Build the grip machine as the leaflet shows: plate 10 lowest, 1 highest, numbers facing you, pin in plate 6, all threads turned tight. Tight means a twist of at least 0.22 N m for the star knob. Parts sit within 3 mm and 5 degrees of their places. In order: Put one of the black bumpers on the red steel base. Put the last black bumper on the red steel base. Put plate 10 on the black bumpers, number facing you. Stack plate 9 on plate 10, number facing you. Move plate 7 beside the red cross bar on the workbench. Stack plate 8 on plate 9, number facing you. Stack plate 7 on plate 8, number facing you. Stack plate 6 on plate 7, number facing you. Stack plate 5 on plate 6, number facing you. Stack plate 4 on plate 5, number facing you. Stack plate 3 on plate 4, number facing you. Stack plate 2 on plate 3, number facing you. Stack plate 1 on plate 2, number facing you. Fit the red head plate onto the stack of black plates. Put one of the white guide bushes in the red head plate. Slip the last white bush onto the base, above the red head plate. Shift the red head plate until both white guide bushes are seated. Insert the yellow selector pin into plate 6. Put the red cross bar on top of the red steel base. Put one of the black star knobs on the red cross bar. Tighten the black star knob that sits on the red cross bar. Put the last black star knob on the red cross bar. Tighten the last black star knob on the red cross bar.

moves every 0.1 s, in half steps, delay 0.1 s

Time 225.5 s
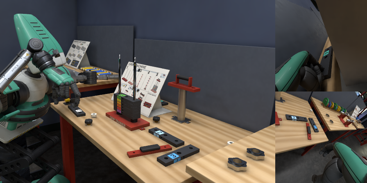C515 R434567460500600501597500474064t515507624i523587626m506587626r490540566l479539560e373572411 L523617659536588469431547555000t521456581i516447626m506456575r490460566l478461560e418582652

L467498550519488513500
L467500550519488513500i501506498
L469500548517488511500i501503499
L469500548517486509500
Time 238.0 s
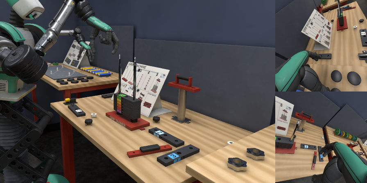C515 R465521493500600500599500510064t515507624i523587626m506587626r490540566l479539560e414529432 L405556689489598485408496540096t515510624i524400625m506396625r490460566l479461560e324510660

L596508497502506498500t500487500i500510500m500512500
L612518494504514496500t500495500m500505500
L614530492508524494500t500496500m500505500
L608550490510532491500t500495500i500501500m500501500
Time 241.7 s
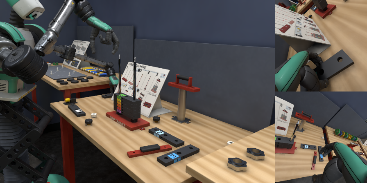C515 R465521493500600500599500510064t515507624i523587626m506587626r490540566l479539560e415529432 L459618674500600500442500581043t515481624i524423625m506423625r490460558l479461553e381542656

hold
L500492500r499499499l500499499
L498482500
L498466502500500500500
L498450500r500499499l500499499
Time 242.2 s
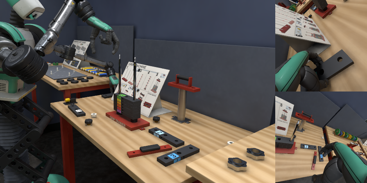C515 R466521494500600500599500510064t515507624i523587626m506587626r490540566l479539560e415529432 L459617674499600500442499581043t515481624i523423625m506423625r490459557l479460552e380540657

L492430496
L482412495
L474398493
L469394490
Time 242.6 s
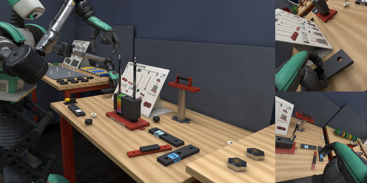C515 R466521494500600500599500510064t515507624i523587626m506587626r490540566l479539560e415529432 L456603674500600500442499581043t515481624i523423625m506423625r490458556l478459551e371533662

L465392484
L465386478
L470384470
L476382461
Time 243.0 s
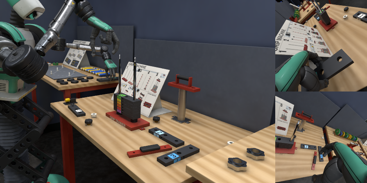C515 R465521494500600500599500510064t515507624i523587626m506587626r490540566l479539560e415529432 L449582671500600501442499581043t515481624i523423625m506423625r490458556l478459551e359524666

L484382455
L487384451498500500500
L491386444
L493388442
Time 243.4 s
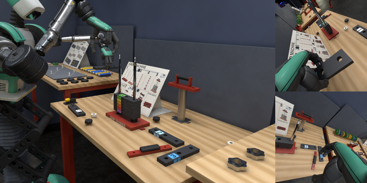C515 R465521494500600500599500510064t515507624i523587626m506587626r490540566l479539560e415529432 L445559662500600501442499581043t515481624i523423625m506423625r490458556l478459551e353519666

L497390438498498500500
L500392434498494500500
L502394430498490500500
L502396428500484500500e520492501
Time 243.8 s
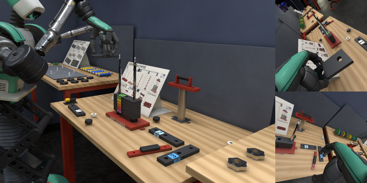C515 R465521494500600499599500510064t515507624i523587626m506587626r490540566l479539560e415529432 L445538649499600500440499580043t515481624i523423625m506423625r490458556l478459551e356518666

L504400426500476498500e524488501
L506402422500468498500e532486498
L509410415498460500500
L513414411498456500500
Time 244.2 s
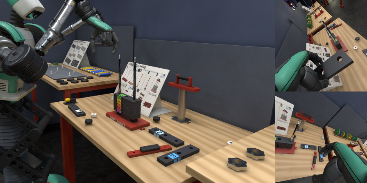C515 R465521494500600499599500510064t515507624i523587626m506587626r490540566l479539560e414529432 L445518633500600501425499567043t515481624i523423625m506423625r490458556l478459551e363516665

L515424405498452500500
L517432401500448500500
L522448397500444500500
L528462394500442500500
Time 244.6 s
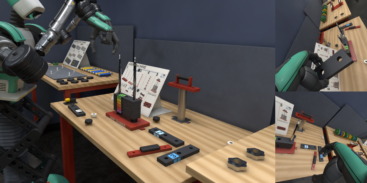C515 R465521494500600499599500510064t515507624i523587626m506587626r490540566l479539560e414529432 L449504614500600500407499536043t515481624i523423625m506423625r490458556l478459551e378511660

Re500500500 L534482392500442500500e585460451
L540498394500444500500e587458439
L544516397500444500500e575458438
L549528403500448500500e562446432
